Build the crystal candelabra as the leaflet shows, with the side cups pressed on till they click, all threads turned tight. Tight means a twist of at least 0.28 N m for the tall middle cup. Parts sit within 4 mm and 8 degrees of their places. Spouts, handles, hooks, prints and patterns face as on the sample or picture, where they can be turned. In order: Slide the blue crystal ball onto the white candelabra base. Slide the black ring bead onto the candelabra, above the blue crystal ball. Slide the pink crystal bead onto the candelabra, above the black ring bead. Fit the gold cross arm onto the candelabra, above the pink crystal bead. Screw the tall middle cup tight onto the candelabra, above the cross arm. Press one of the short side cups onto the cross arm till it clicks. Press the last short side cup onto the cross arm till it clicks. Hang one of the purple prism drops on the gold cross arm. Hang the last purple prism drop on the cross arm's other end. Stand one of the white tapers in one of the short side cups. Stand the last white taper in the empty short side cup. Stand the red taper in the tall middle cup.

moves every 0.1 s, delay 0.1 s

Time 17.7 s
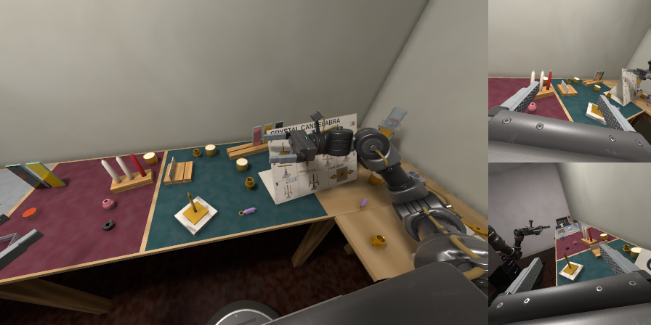C543 R516578348400507496496507600110e620602307 L381584290532507595595496468110e377623186

hold
R500498500 L500498500
R500492500e500492500 L500492500e500492500
R500485500e500484500 L500485500e501485500
R500478499e500479500 L500478499e500479500
R500474499e500477502 L500474499e497476500
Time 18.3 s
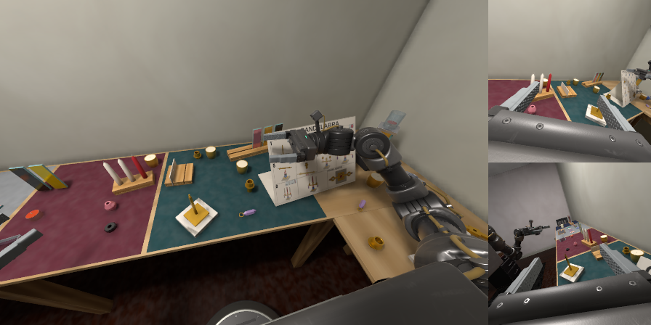C543 R516577348400507495496507600110e620601307 L381584290532507595595496468110e376623186

R500474500e500477502 L500474500e497476500
R500478500e500478500 L500478500e499478500
R500479500e500479500 L500479500e500479500
R500479500e500479500 L500479500e500479500
R500479500e500479500 L500479500e500480500
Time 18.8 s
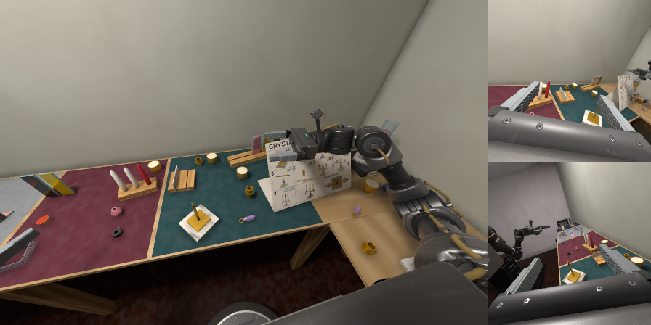C543 R516576348400507495496507600110e620602307 L381582290532507594595496468110e375623186

R500479500e500480500 L500480500e501480500
R500480500e500480500 L500480500e501480500
R500481500e500480499 L500481500e501480500
R500484500e500481498 L500484500e503482499
R500489500e500486497 L501490500e505487499
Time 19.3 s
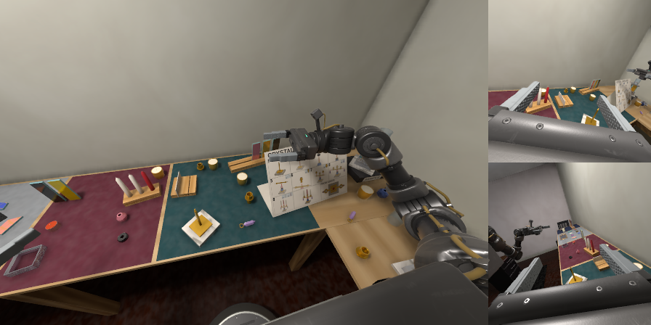C543 R516576348400507496496507600110e620601307 L381583290532507594595496468110e376623186

hold
R500500500 L500499500
hold
hold
hold
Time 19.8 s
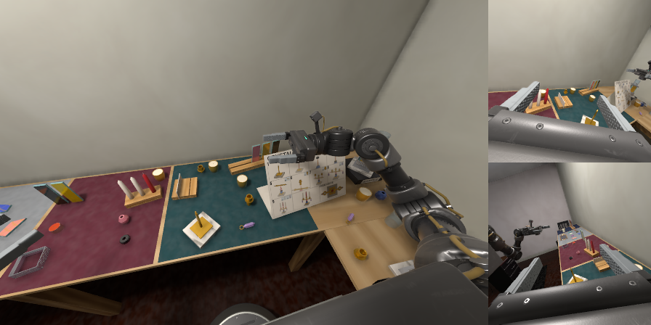C543 R516578348400507495496507600110e620602306 L381584290532507595595496468110e377623186

B502500504
B507500517
B514500536
L498501501 B520501550
R496501503 B521501552
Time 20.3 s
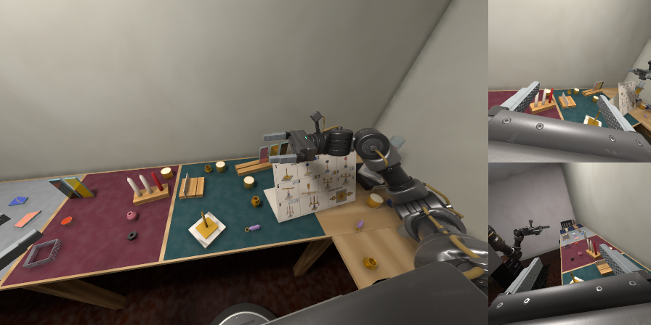C543 R516578348400507496496507600110e622602303 L380584290532507595595496468110e376623187

B518501542
B511500525
hold
R505498496 L504497498
hold
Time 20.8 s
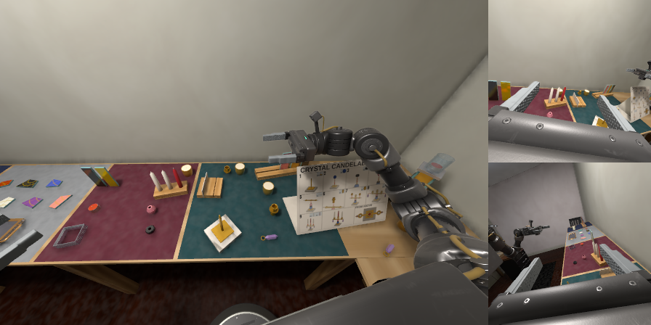C543 R516578348400507495496507600110e620602307 L381584290532507594595496468110e376623186

hold
hold
hold
L500500499
hold
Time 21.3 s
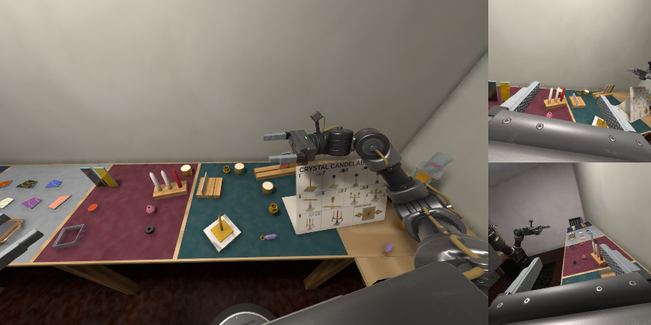C543 R516578348400507495496507600110e621602306 L381584290532507594595496468110e377623186

hold
hold
R512506500497506499460
R526511500494512499460
R536514498492515499460
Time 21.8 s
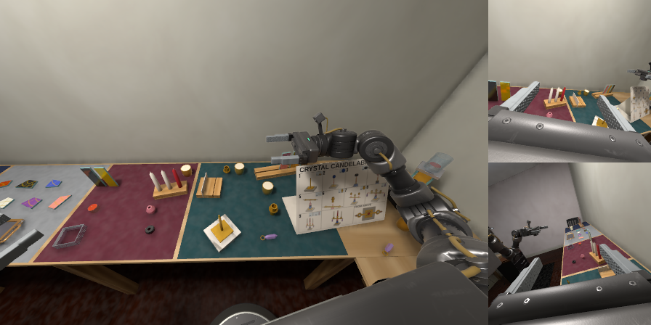C543 R523581348401508506507513599092e626602300 L381584290532507594595496468110e377623185

R539515498491516499470
R538516499491517498500
R537517500490517498500
R537517500490517498500e519498456
R538517500491517498500
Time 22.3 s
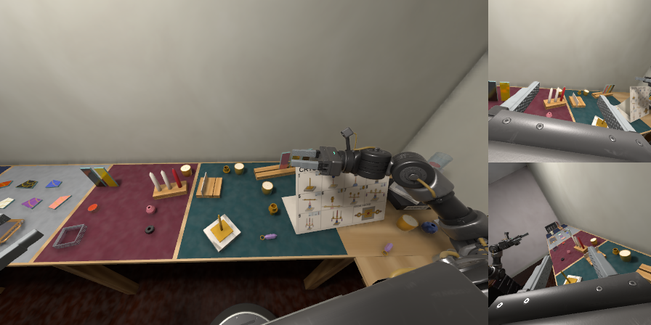C543 R544589348407515535538529588069e641600276 L381584290532507594595496468110e377623186

R539517499491517499500
R540517499491517499500
R539518499491517498500
R539518499490517498500
R540518499490517498500
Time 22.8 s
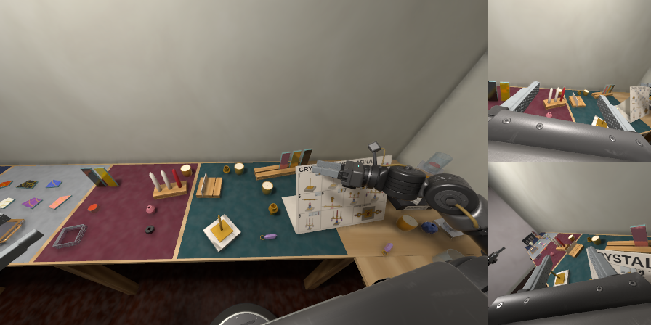C543 R563598347421524556561540569069e644601255 L381584290532507594595496468110e377623186

R541518499491517498500
R540519498491517498500
R540519498490517498500
R540518498490517498500
R541519497491518498500
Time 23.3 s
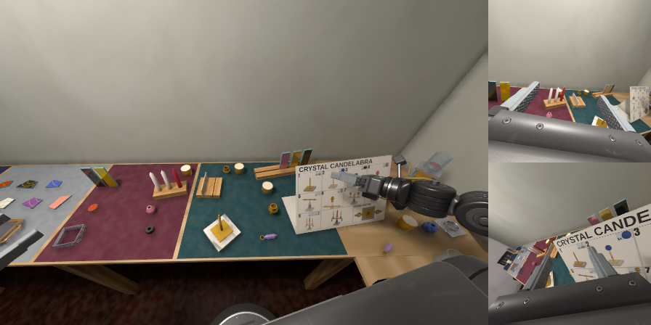C543 R587608346445539573581547535069e644602241 L381584290532507594595496468110e377623186

R541519497491518498500
R541518497491517499500
R541518497490517498500
R541518496490517498500
R541518496490517498500
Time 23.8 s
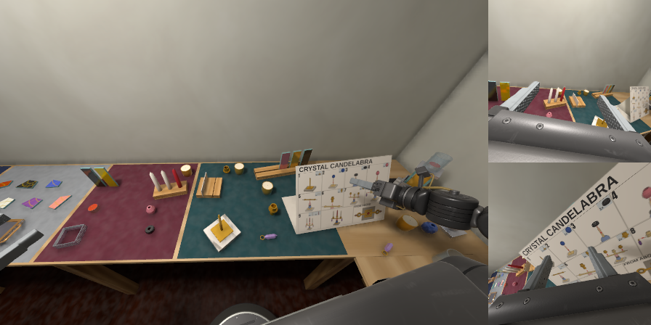C543 R607617344468553579588548504069e643599233 L381584290532507594595496468110e377623186

R541518495491517498500
R541518495491517498500
R541518495491517498500
R541517495490517498500
R541517494490517498500
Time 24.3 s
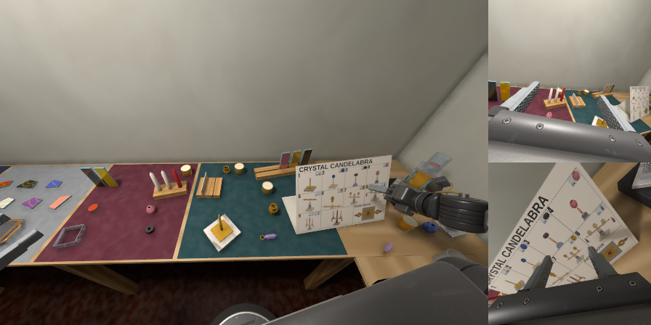C543 R629626341494566574585543469069e645595232 L381584290532507594595496468110e377623186

R541517494490517498500
R540517494491517498500e505493509
R540518493491518498500e502499512
R540517493491517498500e503497514
R540517493490517498500
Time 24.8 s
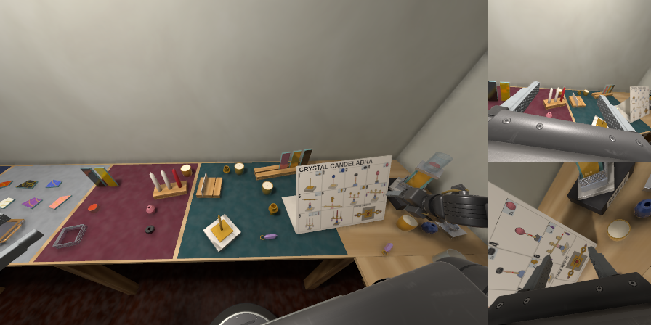C543 R650636338518578560571533437069e648592237 L381584290532507594595496468110e377623186

R540517492490517498500
R540516492490517497500
R540516492490517498500
R539517492491517498500
R539517492491517498500
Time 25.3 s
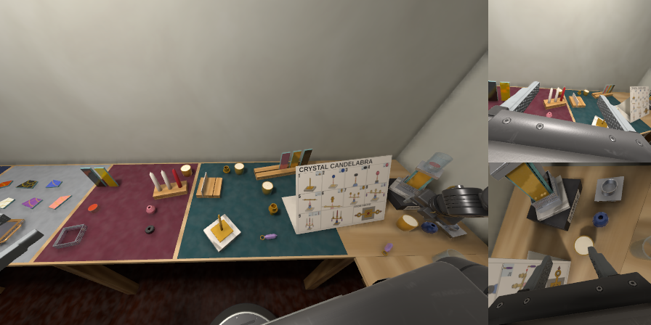C543 R674646333537586535545516412069e651585247 L381584290532507594595496468110e377623186

R538516492490517498500
R538515492490517498500e505477534
R534514493492515498500e503477533
R528511493493513498500
R516505496496507499500
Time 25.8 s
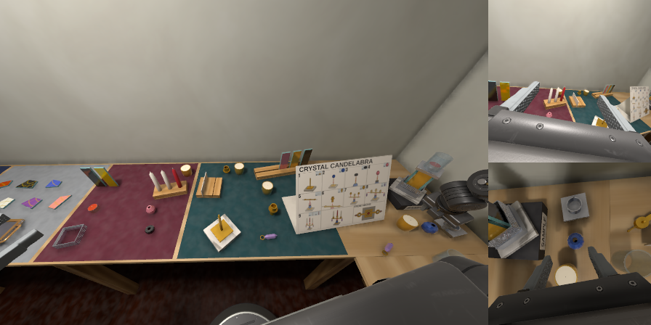C543 R692653329546588510520500402069e653575263 L381584290532507594595496468110e376623185

hold
R500500499
hold
R501501500
R505509499
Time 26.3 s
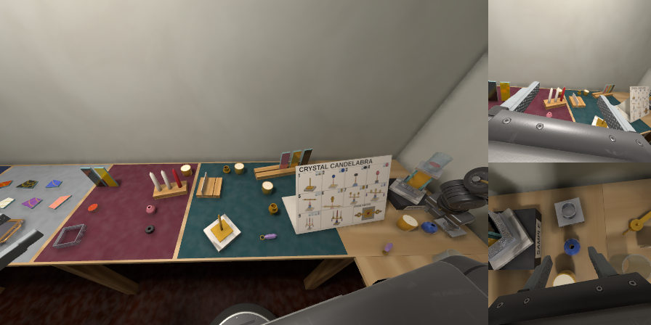C543 R692653329546588509520500402069e653574265 L381584290532507595595496468110e377623186

R509519498500501500500
R511526499
R511528500
R508526501
R506522501
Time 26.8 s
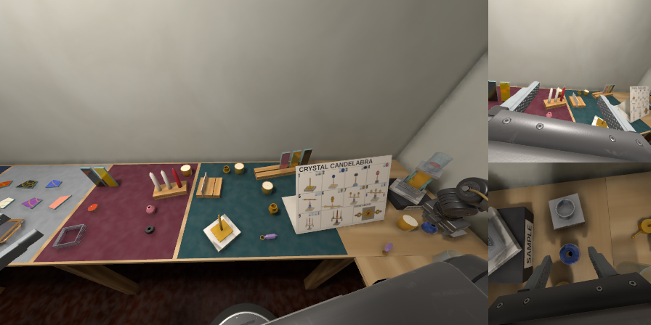C543 R697666329546588509519500402069e651578268 L381584290532507594595496468110e376623186

R504517501
R503514500
R501508500
R500503500
hold
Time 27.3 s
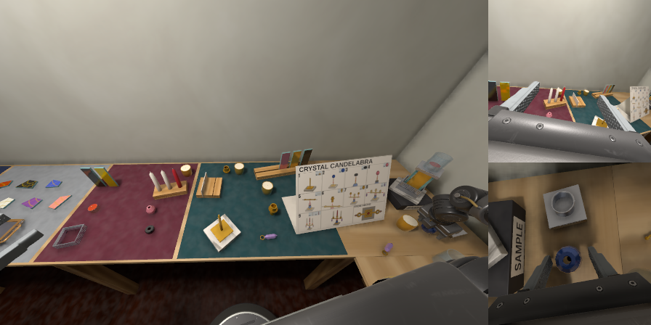C543 R699672329546588509519500402069e649583270 L381584290532507594595496468110e376623186

hold
R500500501
R500501502
hold
hold
hold
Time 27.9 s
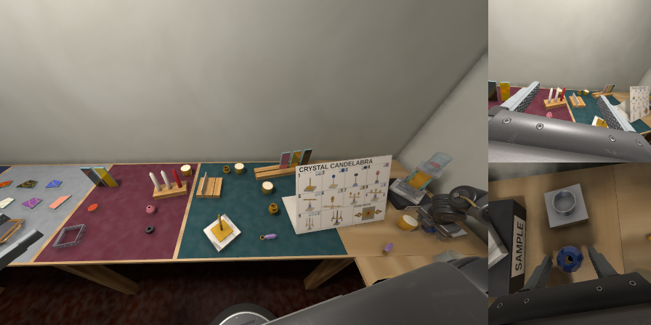C543 R699673330546588509519500402069e649584270 L381584290532507594595496468110e376623186

R500500500500500500495
hold
R500500500500500500495
hold
R500500500500500500495
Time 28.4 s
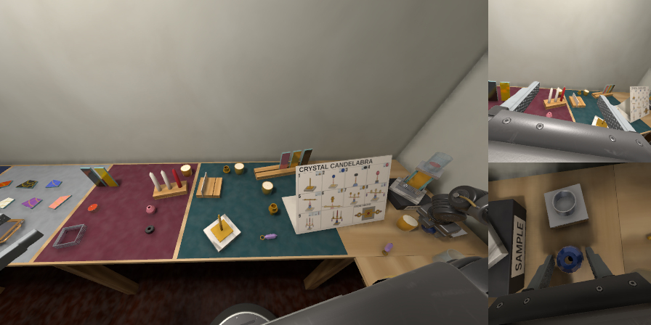C543 R699673330546588509519500402055e649584270 L381584290532507595595496468110e376623186

hold
R500500499500500500495
hold
R500499500500500499495
hold
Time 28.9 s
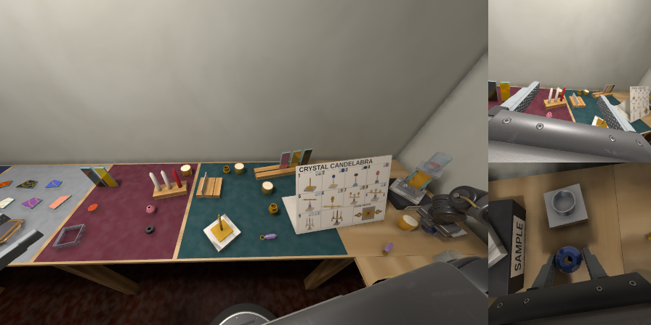C543 R699673329546588509519500402046e649584270 L381584290532507594595496468110e376623186

R500500500500500500495
hold
hold
hold
R499487501
R497475503500499500500
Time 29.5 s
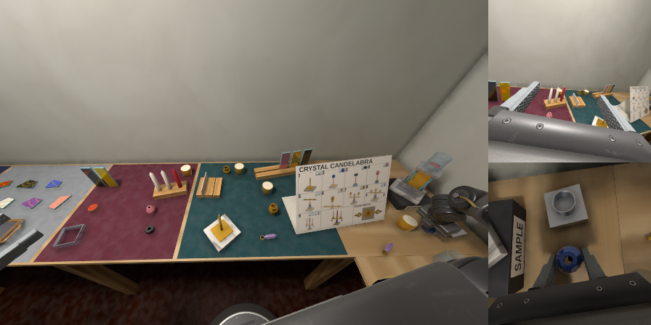C543 R699672329546588509519500402046e649583270 L381584290532507594595496468110e376623186

R491468509499497501500
R481468515498495502500
R470468522498493502500
R462470524497491502500e499488513
R457471522497490503500
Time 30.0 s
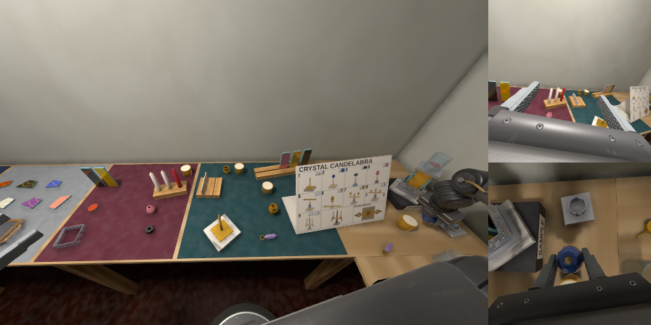C543 R687655338543590511529497404046e651572273 L381584290532507595595496468110e376623186

R455472518497490503500
R452473514497490503500e498482515
R453475511497491503500e498485513
R465482506498494502500e498493509
R479489503499496501500e498498506
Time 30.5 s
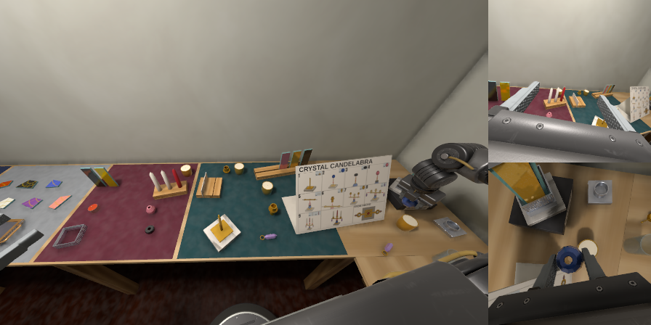C543 R664642345537592513544495411046e651565279 L381584290532507595595496468110e377623186

R486494501499497501500e499500503
R487495502e499497504
R486495502499498501500e499494505
R486492502499497501500e499489506
R486493501e500490504
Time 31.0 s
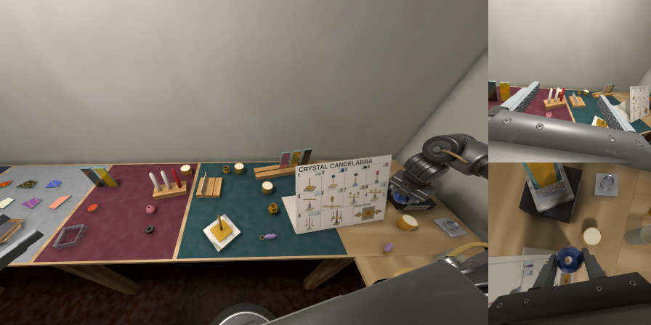C543 R657640346535593513548494413046e649563282 L381584290532507595595496468110e376623186

R487493500500498500500e500491504
R489495500500498501500e500492504
R491496500499498501500e499493503 Le500500500
R492496500e500495503
R491495500500498500500e500496503
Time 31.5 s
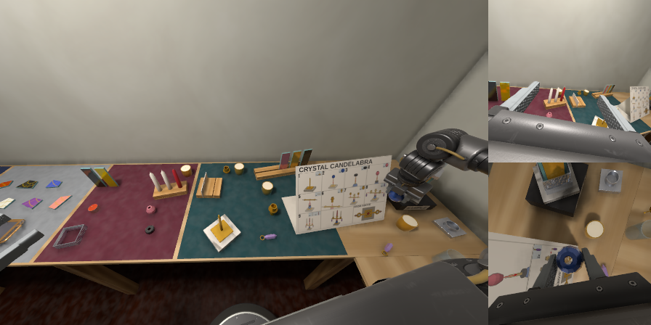C543 R652637346534593514551494414046e649559284 L381584290532507595595496468110e377623186

R491496500e500497503
R491496500500499501500e499493503 Le500500500
R491496500499499501500e499492504 Le499500500
R490495500499498501500e499491504 Le498500500
R490495500e498492504
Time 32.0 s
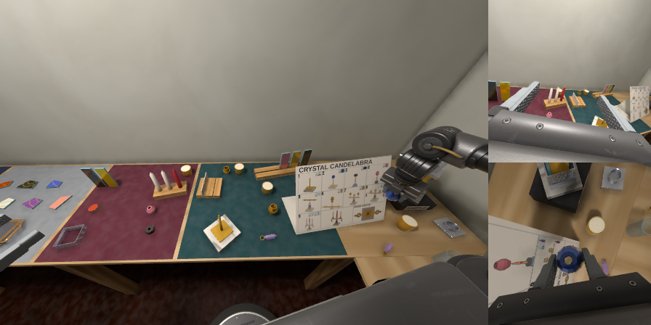C543 R647636346533593514554494416046e649557285 L381585290532507594595496468110e377623185

R489494500500498500500e498492504 Le500499500
R490495500500498500500e498492504 Le499500500
R490495500499498500500e497494504
R479491499499496501500e496488508 Le499500500
R466487499499494502500e492479513
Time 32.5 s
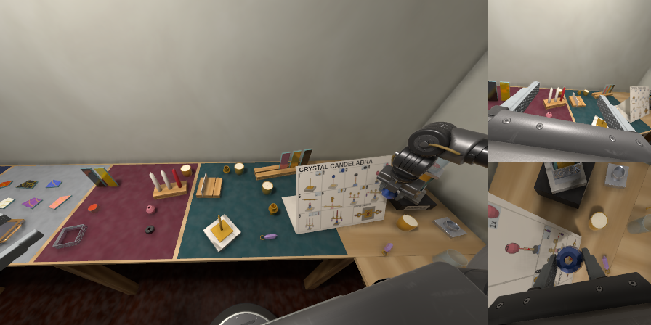C543 R640633346531594514558493419046e647552288 L381584290532507594595496468110e376623185

R457483499499493502500e490475517
R451481496498492502500e487475520
R447481494498490502500e484474522
R446482494498490502500
R445483493498490503500
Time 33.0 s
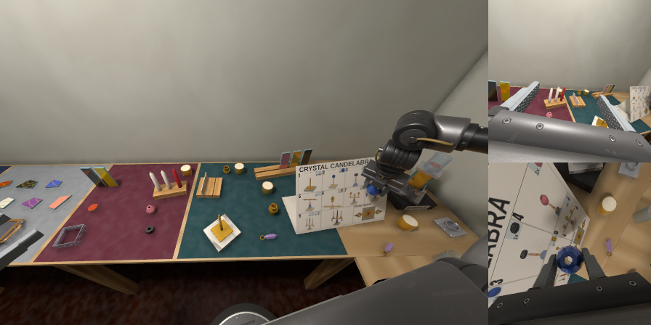C543 R615624344526595517570493429046e640538298 L381584290532507595595496468110e376623185

R445485492498490503500
R445485492499489503500
R445485491499489503500e470474525
R444486490499488503500e466472525
R444487489499488503500
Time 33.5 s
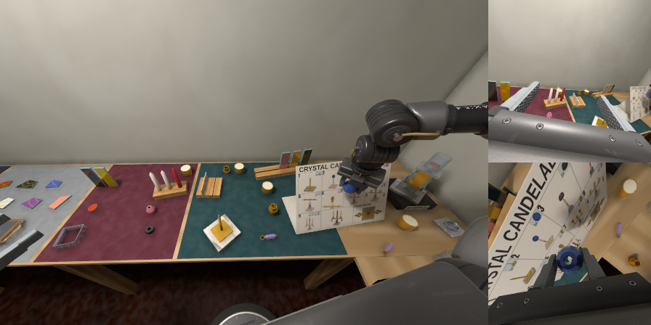C543 R589616340520596519581495442046e625525312 L381584290532507595595496468110e376623185

R443488488499487503500
R444489488499487503500
R445491488499487503500
R449493488500487503500e454476516
R451495489500487503500e438449502
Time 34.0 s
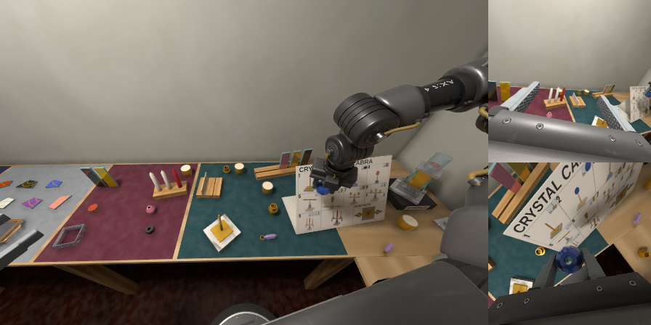C543 R558611333510597522594498465046e603513323 L381584290532507595595496468110e377623185

R453496489500487503500e418428485
R455495490501487502500e420440480
R453495489501486502500e432464484
R450499489501484503500e439481490
R449503490502482504500e453498500
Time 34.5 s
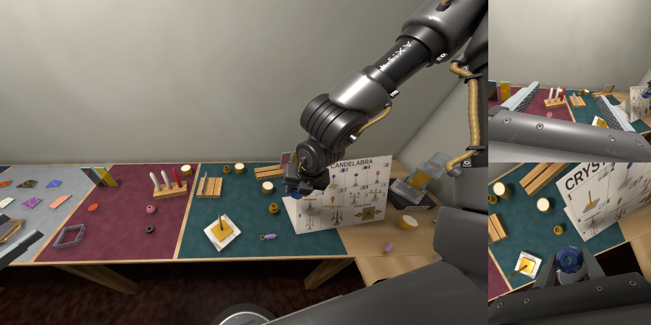C543 R534609328501597525599501489046e565488316 L381584290532507595595496468110e377623186

R448506491503481504500e469516514
R449509492504481503500e477529523
R451511494505481503500e477535526
R453512496505481502500e472531520
R454514498505482502500e466525511
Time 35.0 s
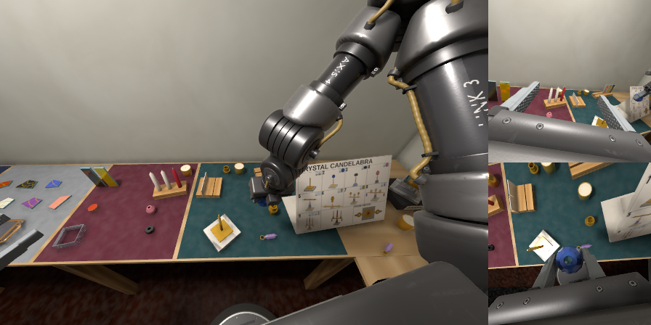C543 R510614324488595530598506521046e549501326 L381584290532507595595496468110e377623185

R454517499506482502500
R453519502507482502500
R452520504508482501500
R453521506507483501500
R459521506506486501500e470526500
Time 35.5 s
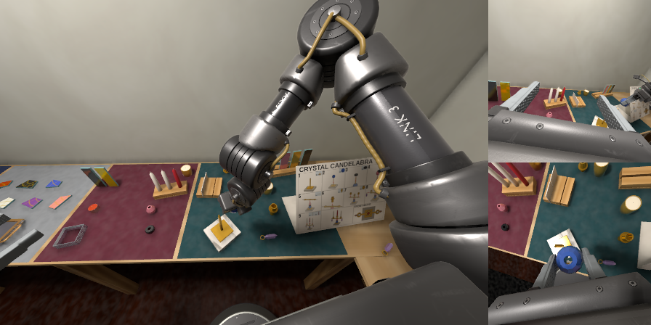C543 R485624325476591535585502552046e530516329 L381584290532507595595496468110e377623185

R473520504505491501500e477522500
R486517502503495501500
R495510501
R500502500500500500500
hold
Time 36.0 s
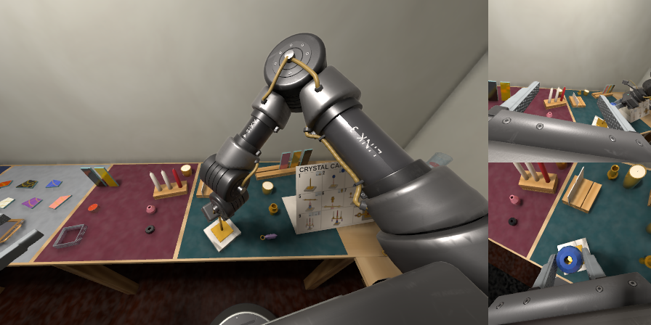C543 R474632327471588537579500562046e523523330 L381584290532507594595496468110e377623185

hold
hold
R501508502501500500500e502514506
R501517503e504527511
R501519502
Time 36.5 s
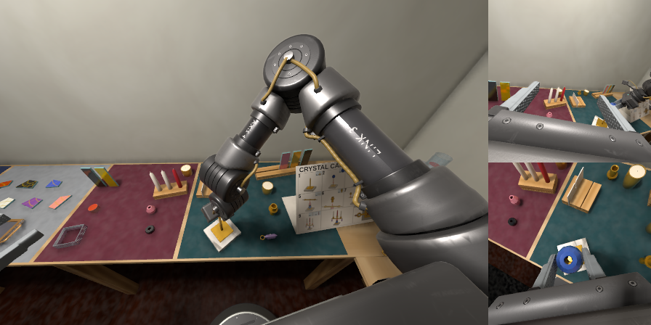C543 R474634327471588538579499562046e524529332 L381584290532507595595496468110e377623186

R501515500
R500508499
hold
hold
R500499500500500501500
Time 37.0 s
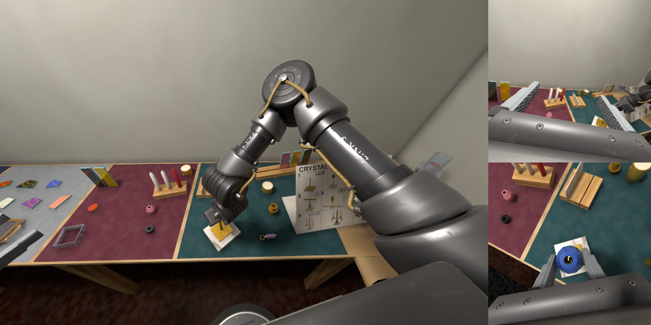C543 R475640328472588538579499562046e524533333 L381584290532507595595496468110e377623186

hold
hold
R500510500
R500521500e502527507
R500528500e504538509
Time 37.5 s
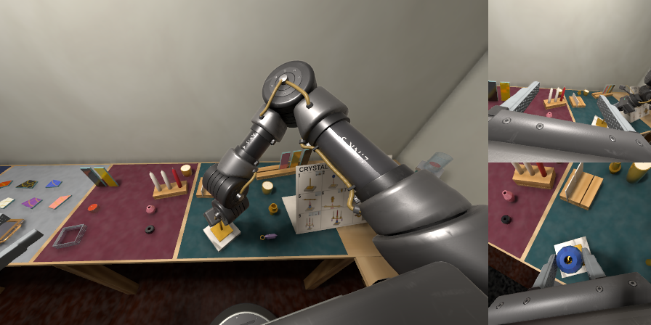C543 R475644328471588538579500562046e524538335 L381584290532507595595496468110e377623186

R500529501e504536507
R500529500e504535505
R501528500e509537505
R501526500e509533504
R501523500e505526500
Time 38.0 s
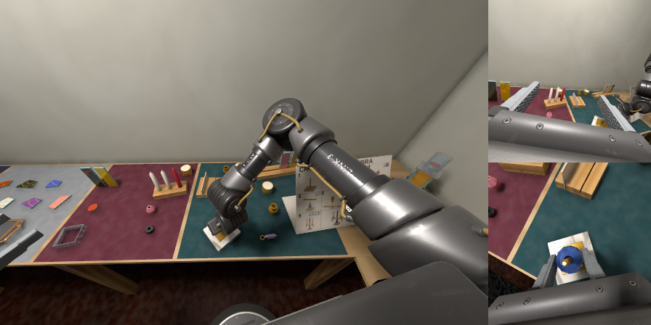C543 R475659328471588538579500562046e528558338 L381584290532507595595496468110e377623185

R501517500e505521499
R500511499e505516500
R500505499e504509500
hold
hold
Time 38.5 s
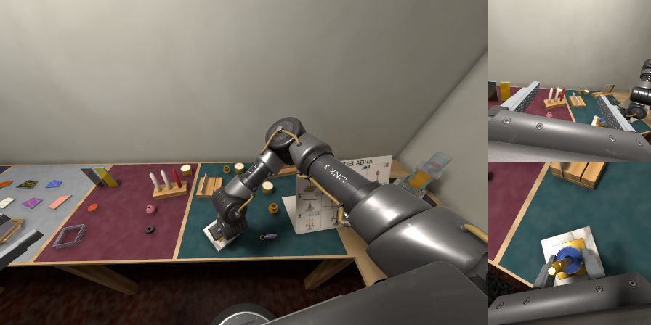C543 R475665327471588538579500562046e530565338 L381584290532507594595496468110e377623185

hold
R500500500500500500518
hold
hold
hold
hold
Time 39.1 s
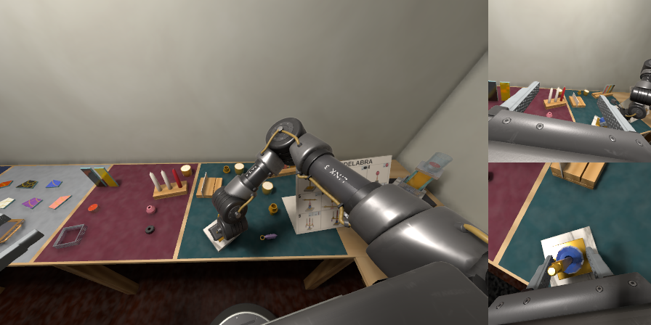C543 R474665328471588538579500562064e530565338 L381584290532507595595496468110e377623185

hold
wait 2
R501486499 L510502511499503496460
R501472499 L521504523497506492460
R501464500 L530506533496509488460
R501463500 L536507538495511486460
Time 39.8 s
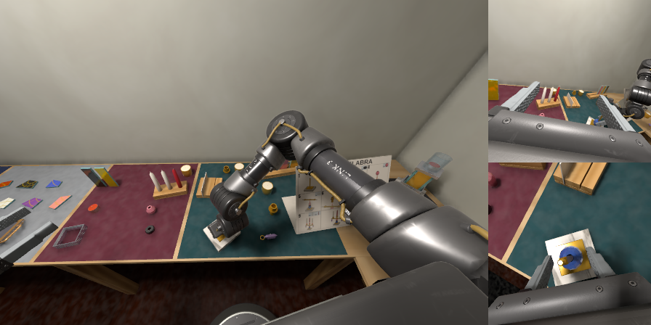C543 R475654327471588538579500562064e529557338 L390586301542506590590482459087e374624193

R501461499 L541508538493511487465e494506546
R501462499 L544508536492511489500
R502462499e499462495 L546508533491512490500
R505461500500501500500 L548509531490512491500
R514459504500503500500 L550511528489511493500
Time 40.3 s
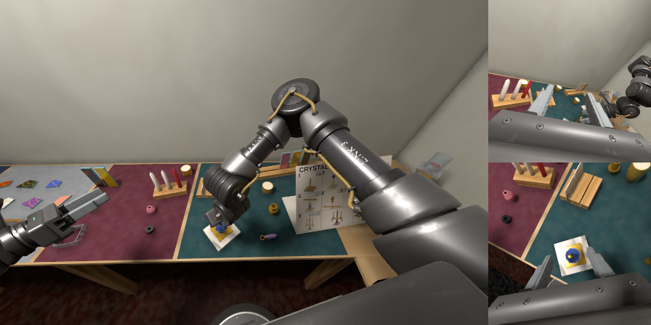C543 R476635327471588538579500561064e530537337 L412590318560509579575461447059e372626218

R523458508500506500500 L551513525488511495500
R529456511500508500500 L553516523486511497500e509499550
R532456512500509500500 L552519519485510499500e506494546
R532455512500509500500 L551524515484509501500e501489540
R532454512500509499500 L547529511483508504500e498484537
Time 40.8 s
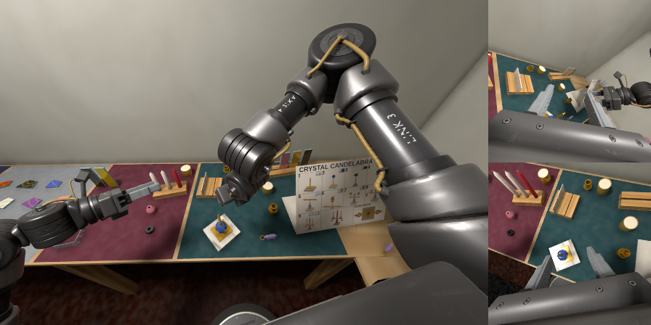C543 R491611332476588542587500550064e546515333 L439600329574524563563444447059e375624242

R532454512500508499500 L540534507482506506500e498482534
R532455512500508500500 L532537504483504508500e496480530
R532455512500509500500 L523541502483502511500e496481527
R531457511500509499500 L514542500484500512500e496480524
R525465509500507499500 L504542498486498513500e493478519
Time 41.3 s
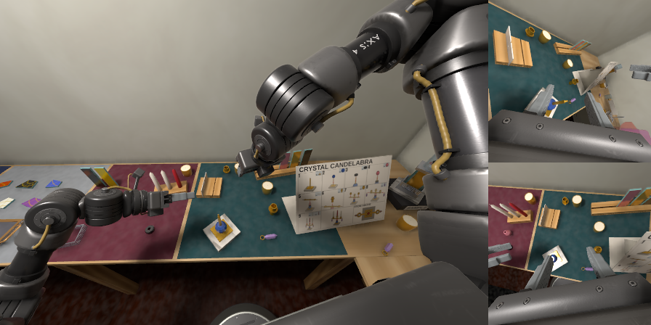C543 R509585339484588545594499534064e569498324 L454623331570555545571440463059e373614258

R518474507500505500500 L494542497487497514500e490476517
R509486504 L484541497488495515500e489475514
R502495502 L477540498489494516500e489476511
L470537498491493516500e489477509
L463534497492492516500e490480506
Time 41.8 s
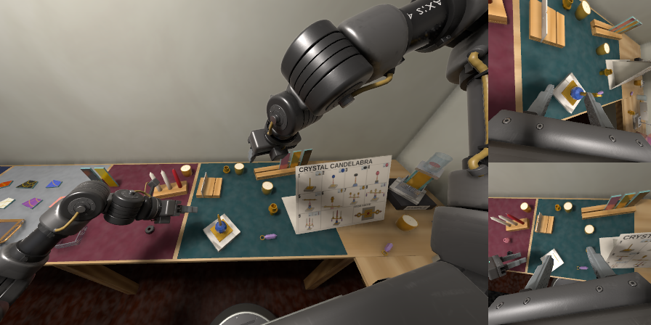C543 R513580340485588546595500531064e577495320 L446642330549578538587455480059e368602264

L456530497493491516500e489480503
L452526497494490516500e488477502
L447522496495489516500e487476500
L444518496496489516500e488479498
L443514497497489515500e488479497
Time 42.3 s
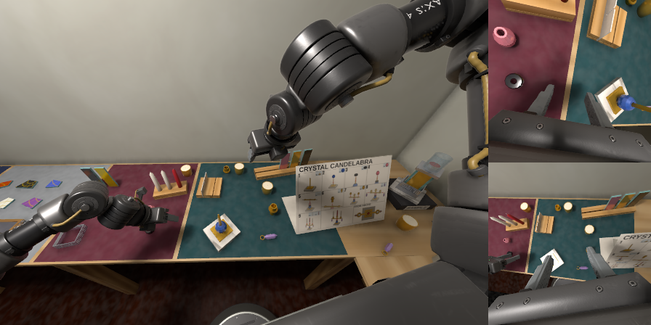C543 R512580340485588546595500531064e577495320 L419656328517592535598481501059e361591264

L443510496498490514500e490481496
L451506496498491512500
L465504497499494509500e495491497
L481502499500496505500e497494499
R501500500
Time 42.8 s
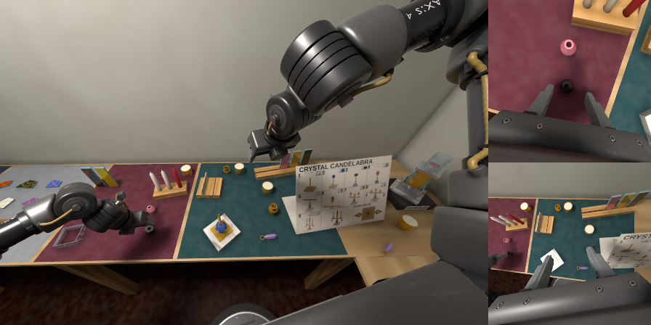C543 R513580340485588546595500531064e577494320 L397659327495594534599500516059e357584262

hold
hold
hold
hold
L501512501
L501524502
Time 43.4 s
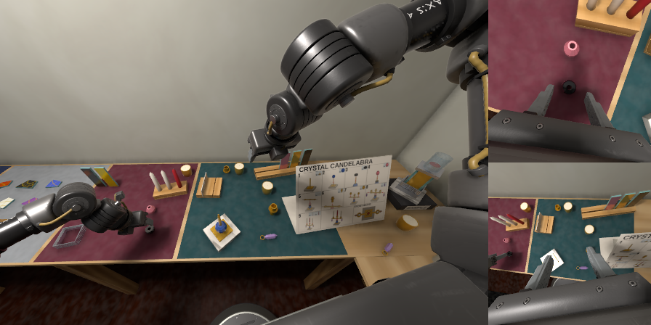C543 R513580340485588546595500531064e577494320 L397659327495594534599500516059e357585262

L501529503
L500528504
L499523503
L500517502
L500509501500501500500
